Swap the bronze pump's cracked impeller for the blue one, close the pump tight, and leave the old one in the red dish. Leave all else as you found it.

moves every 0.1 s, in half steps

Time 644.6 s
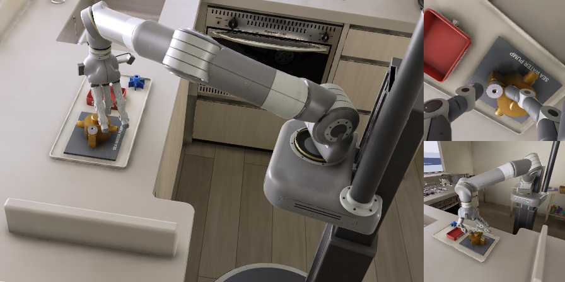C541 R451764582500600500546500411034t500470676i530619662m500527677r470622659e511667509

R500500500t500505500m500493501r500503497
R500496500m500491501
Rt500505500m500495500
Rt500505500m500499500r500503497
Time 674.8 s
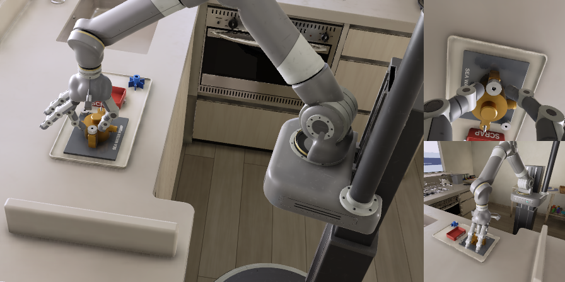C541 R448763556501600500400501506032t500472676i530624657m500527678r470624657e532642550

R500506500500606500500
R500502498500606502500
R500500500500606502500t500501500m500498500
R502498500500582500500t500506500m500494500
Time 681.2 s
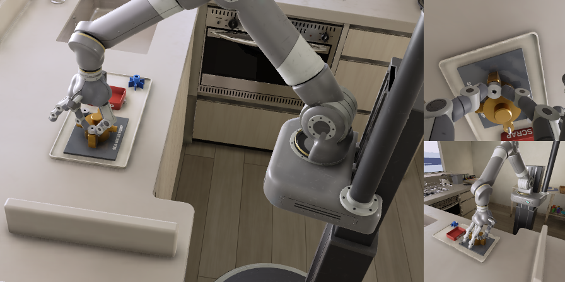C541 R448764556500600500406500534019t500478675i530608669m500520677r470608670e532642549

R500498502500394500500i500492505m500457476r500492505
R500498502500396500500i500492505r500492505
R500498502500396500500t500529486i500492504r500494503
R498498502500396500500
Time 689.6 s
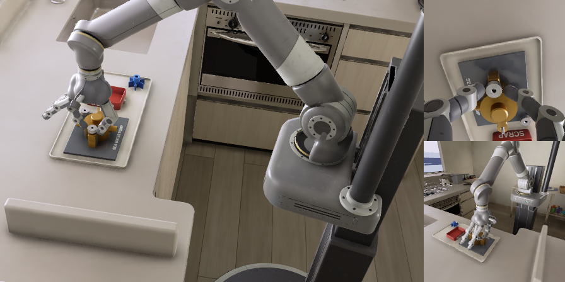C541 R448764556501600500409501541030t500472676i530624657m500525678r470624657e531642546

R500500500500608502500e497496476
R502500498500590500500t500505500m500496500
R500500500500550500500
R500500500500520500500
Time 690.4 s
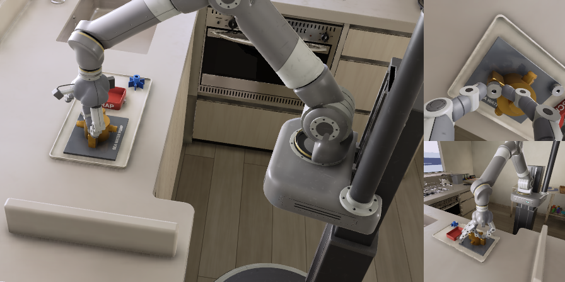C541 R448764556500600500454500589020t500477676i530623658m500520677r470623658e530641541

R500500500500478500500t500531485i500493506m500458476r500493506
R500498500500434500500t500531485i500492506m500457475r500492506
R500496500500402500500t500532485i500492506m500455474r500492506
R500498500500394500500i500492506r500492506
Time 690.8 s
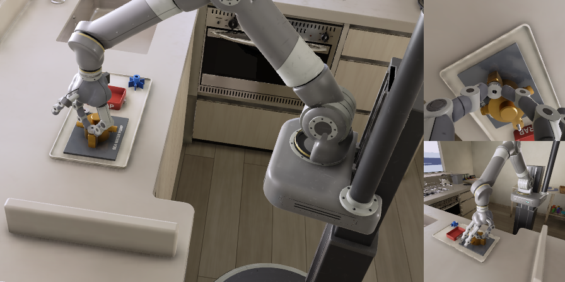C541 R448764556500600500414500552018t500478675i530614665m500520677r470614666e531642545

R500498502500396500500i500492505m500455473r500492505
R500496502500396500500i500492505r500492505
R500498502500396500500i500492505r500493504
R498498500500396500500i500492505r500493504
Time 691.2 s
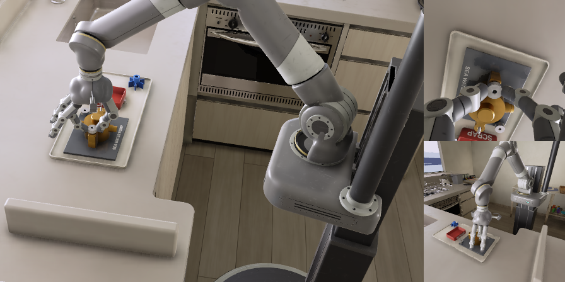C541 R448764556500600500403500474018t500478675i530605671m500520677r470605671e533642551

R498496500500394500500t500531485i500492504m500455474r500493504
R498498500500394500500i500491504
R500498500500396500500e505512534
R500496500500396500500
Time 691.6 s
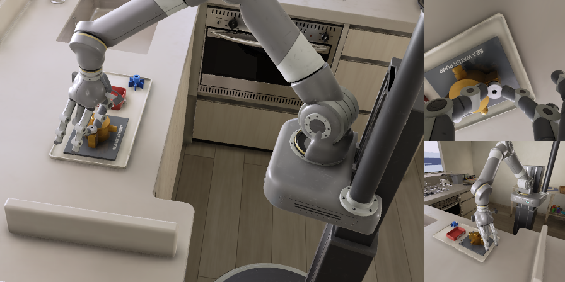C541 R448764556500600500453500412018t500478675i530596675m500520677r470599675e534644558

R498498500500396500500
R498498500502396500500
R500496500502398500500
R500498500500400500500
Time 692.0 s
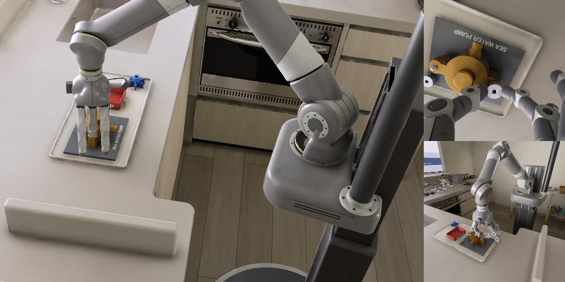C541 R448764556500600500530500405018t500479675i530595675m500520677r470599675e535647563

R500498500500400498500e506528546
R500498500500400500500t500527487i500499501m500459478r500499500e511548572
R500498500500400500500t500513495m500480492e513560580
R500498500500400500500t500499500i500501500m500500501r500501500e511568574
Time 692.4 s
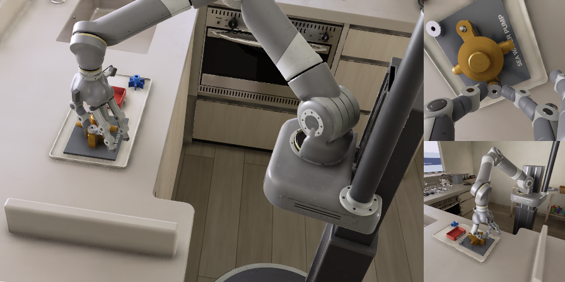C541 R448764556500600500588500453019t500478675i530595676m500520677r470598675e537656577

R500498500500424500500t500498500i500500499m500501500r500501500e508552552
R500498500500462502500t500497500m500502500
R500494498500516500500m500501499e499478482
R502486498500572498500t500498500i500503499m500501499r500501499e494438442
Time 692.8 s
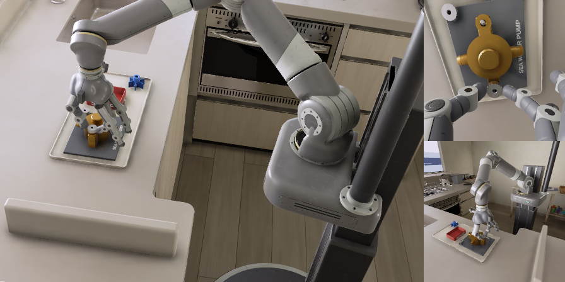C541 R448763556500600500593500463025t500475675i530595675m500523678r470599675e538661582

R500484498500600500500e493420416
R500488500500606500500i500508496m500501500r500507496e491430410
R500492502500604500500t500498500i500517491m500502500r500515490e492456434
R498496502500604500500i500520488m500502501r500516490
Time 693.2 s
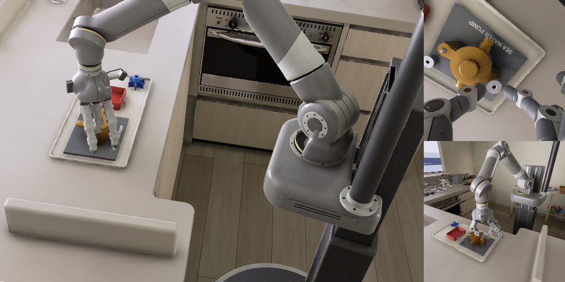C541 R448760556500600500537500407027t500474675i530607670m500524677r470608669e536647565

R500500502500604500500i500515491r500515489
R502500500500602500500i500512491r500512491
R502500498500602500500t500499500i500508493r500508493
R500500498500602500500i500506495
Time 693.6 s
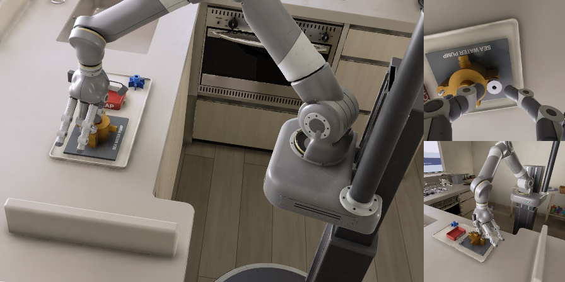C541 R448760556500600500459500409030t500472675i530622659m500526678r470623659e535644559

R500500500500602500500i500504497r500502498
R500502502500602500500
R502506500500604500500r500503497
R500510500500604500500r500505496
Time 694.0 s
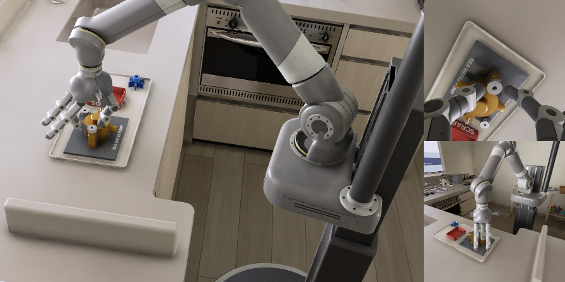C541 R448761556500600500406500466030t500472675i530625657m500526678r470621660e534642552

R500512500500602500500
R500510500500602500500e491500480
R500506498500606500500r500501499
R500504500500608500500
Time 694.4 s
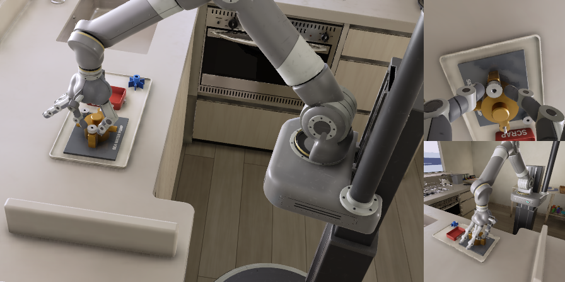C541 R448763556500600500411500546030t500472675i530625657m500526678r470625656e531642547

R500500500500606500500
R500500500500598500500t500504500m500495500
R502500500500564502500
R502500500500528502500m500495500
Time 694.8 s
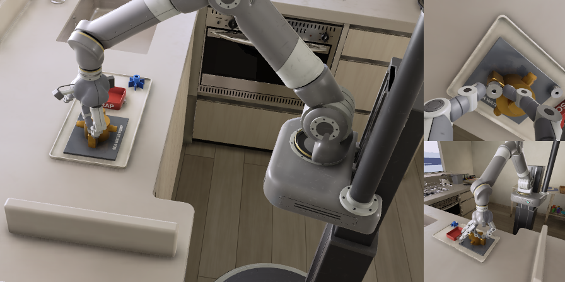C541 R448764556500600500453500588025t500475675i530625657m500522678r470625657e530641541

Rt500504500m500495500
Rt500506498i500499501m500489496r500499501
Rt500518493i500496503m500471487r500495504
Rt500529486i500492506m500456474r500493506
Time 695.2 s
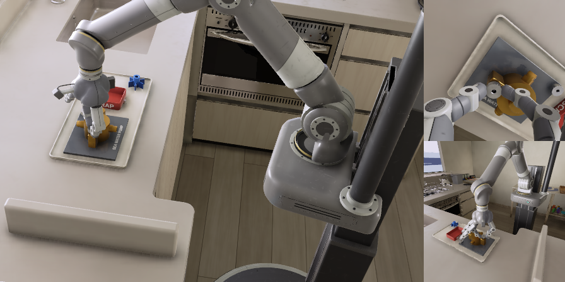C541 R448763556500600500454500589020t500476675i530622659m500520677r470622659e530641541

R500500500500490500500t500531485i500492506m500455473r500493506
R500500500500452500500t500531485i500492506m500454473r500492506
R500498500500416500500i500492506r500492506
R500498500500400500500i500492505r500492506
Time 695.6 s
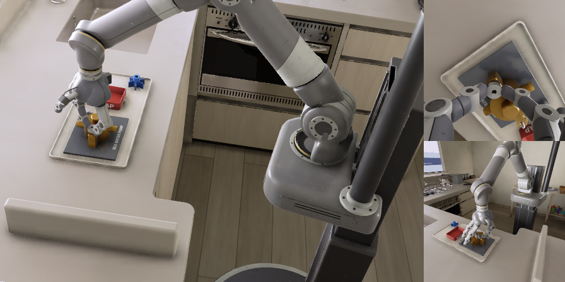C541 R448763556500600500420500560018t500478674i530613666m500519677r470613666e531641544

R500500500500398500500i500492505r500492505
R500500500500400500500i500492505r500492505
R500498500500400500500i500492505r500493504
R500498500500398500500i500492505m500454472r500493504
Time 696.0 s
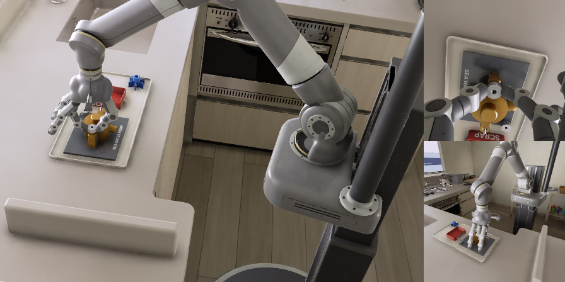C541 R448763556500600500401500486018t500478674i530603672m500519677r470605672e532642550

R500498500500408500500i500491504r500494503
R500496500500446500500
R500492500i500495502r500496502
Rr500496502
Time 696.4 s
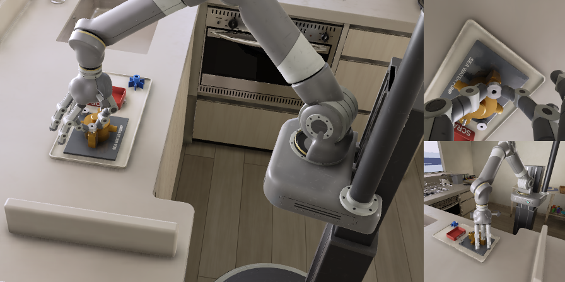C541 R448762556500600500412499453018t500478674i530595676m500519677r470599675e533643553

hold
hold
R500494500
R500486500502502500500e504498502
R492474496500516500500
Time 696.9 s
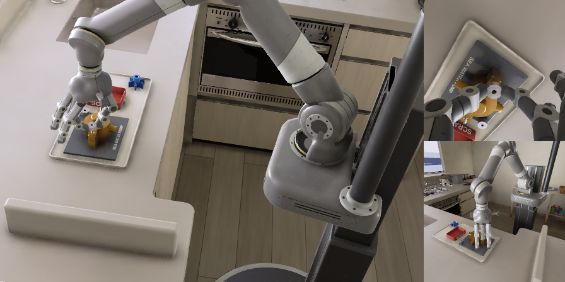C541 R448761556500600500411500454018t500478674i530595676m500519677r470596676e534642553

R478470491500532500500
R451492480500554498500
R433524471500574498500
R441562474500584500500
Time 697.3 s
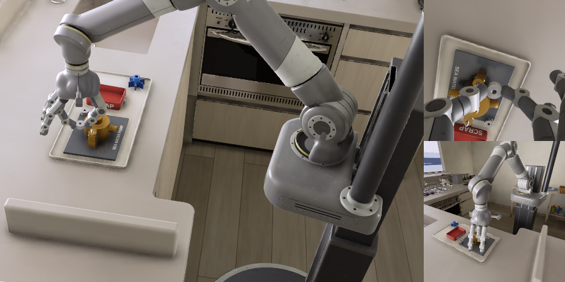C541 R438760552501600500400501493018t500478674i530595676m500519677r470596676e527647548

R461582483500582502500
R482572493500560502500
R494552498500532502500
R500530500
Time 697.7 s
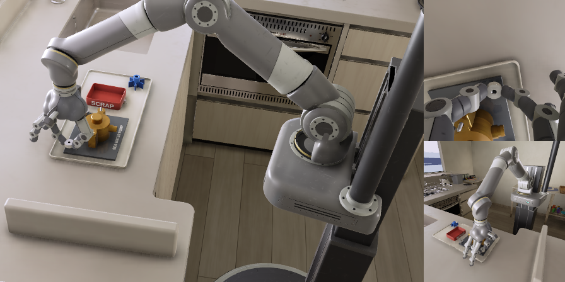C541 R433775550501600500407501538018t500478674i530595676m500519677r470596676e518657544

R502512500t500523490m500464481r500499500
R502504502t500508497m500487495
R500502502500502500500t500499500m500501500r500501500
Rt500498500m500502500r500501500
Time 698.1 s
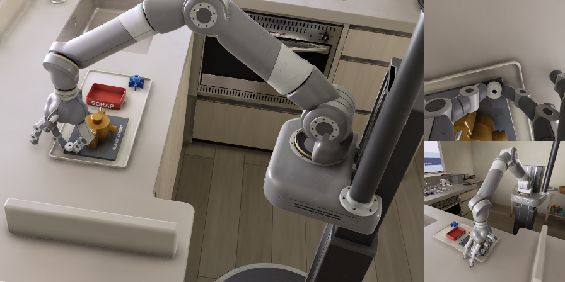C541 R433777550500600500408500539021t500477675i530595676m500521678r470595676e518658544

Rt500497500m500502500
Rt500497500m500502500
Rt500497500
hold
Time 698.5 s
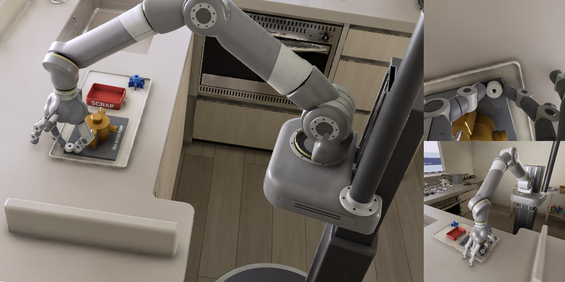C541 R433777550500600500408500539027t500473675i530595676m500524678r470597676e518658544

Ri500514493m500502500r500513493
R500494500t500499501i500517491m500503500r500520488
R500488500t500496501i500517490m500506500r500520487
R500476500t500496501i500516489r500516488
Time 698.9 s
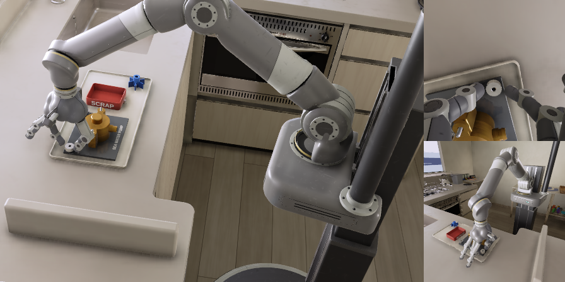C541 R433775550500600500408500539033t500471675i530611667m500528678r470615665e518657544

R502464502i500514489r500510492
R510442512500502500500t500497500r500507494
R523424525i500506495
R542428546500504500500t500499500r500502498
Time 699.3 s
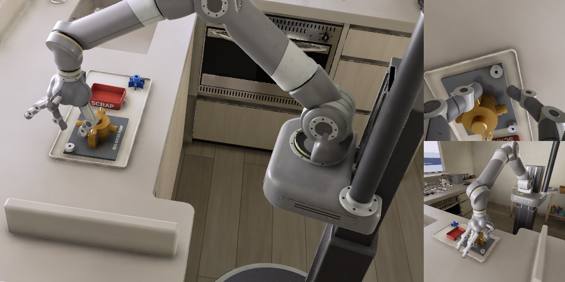C541 R436761554500600500408500540039t500468676i530624658m500530678r470623658e524650544

R554444564500504500500i500502499
R559468572500504498500r500501499
R555488566500504498500
R536502541
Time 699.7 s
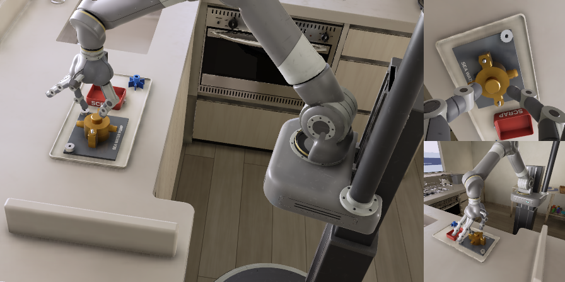C541 R449755568500600500410500543039t500468676i530625657m500530678r470624657e534641549

R515508515
R502508502
hold
hold
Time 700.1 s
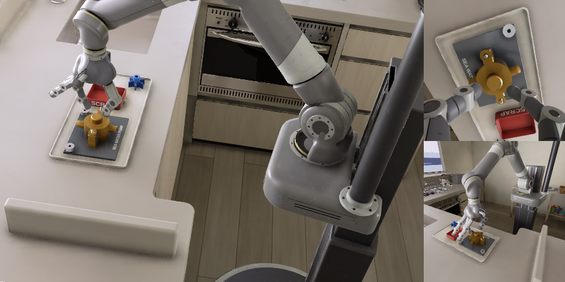C541 R449757569500600500410500543039t500468676i530625657m500530678r470624657e534640550

hold
R500504500
R500508500
R500516500
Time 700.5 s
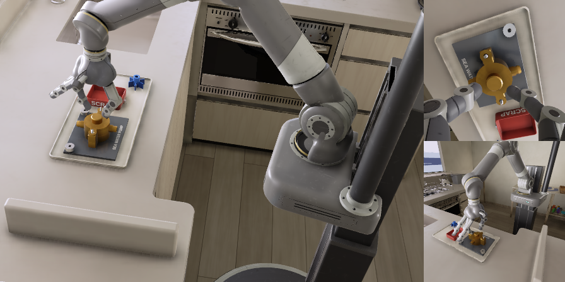C541 R449758569500600500410500543039t500468676i530625657m500530678r470624657e534641550

R500522500
R500524500
R500524500e494508512
R500516500500496500500e496506512
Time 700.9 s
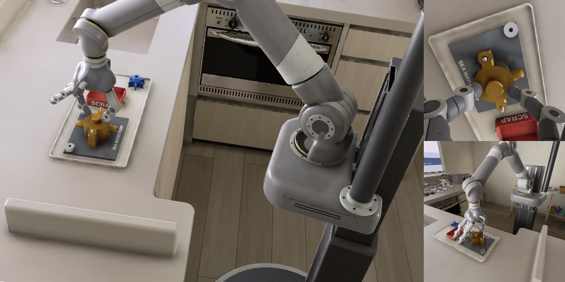C541 R449763569500600500409500543039t500468676i530625657m500530678r470624657e532643552

R500510502500494500500t500504500m500496500e498504506
R500504500500500502500t500507500m500493500
R500502500500504500500t500508498i500498501m500488497r500498502
R500500500500504500500t500502500i500500499m500498500r500501500
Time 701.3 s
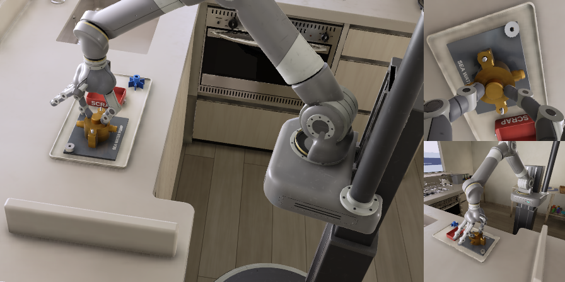C541 R449764569500600500409500542028t500473675i530623658m500524677r470624658e532643552

Rt500505499i500499500m500493498r500500501
R500498500t500517494i500496504m500475490r500495504
Rt500529488i500495504m500458479r500493506
Rt500532485i500492506m500454474r500492506
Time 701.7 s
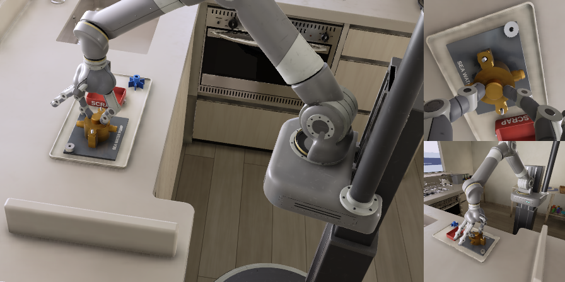C541 R449764569500600500410500543025t500474675i530620661m500522677r470620661e532643552

R500494500t500533485i500492506m500454474r500492506
R500486500i500492506r500492506
R500474500t500532485i500492505r500492505
R500464496i500492505r500492505
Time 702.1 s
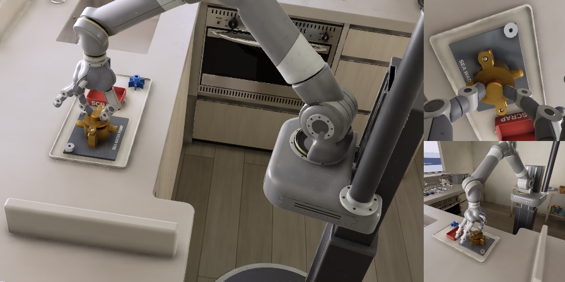C541 R449760569500600500410500543024t500475675i530610668m500522677r470610668e533642552

R499462470i500492505r500492505
R496468438i500492505r500492505
R493482410i500492504r500492505
R490498396i500491504r500493504
